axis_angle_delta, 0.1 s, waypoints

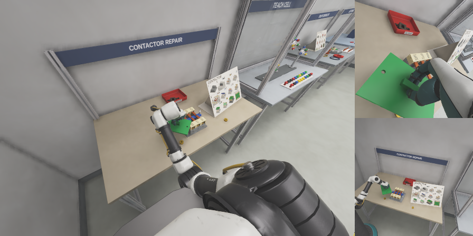R 492 -300 152, 0 0 -100, 66 -75 0, 11, tips 15 33 124, 23 59 126, 6 59 125, -10 42 56, -22 42 51. Base. Head -32 46. Camera 62 -50 708, 59 -36 -72, -52 -85 0

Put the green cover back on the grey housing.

position: 0.0 0.3 0.2; rotation: -0.88 -0.46 0.13 0.2; gripper: 0.0; thumb: 0.2 1.7 -0.6; index: -0.1 -0.8 -0.3; middle: -0.1 -0.8 -0.4; ring: 0.0 0.0 0.0; little: 0.1 -0.1 0.1
base: 1.0 -4.4 -0.3
head: 0.5 0.0
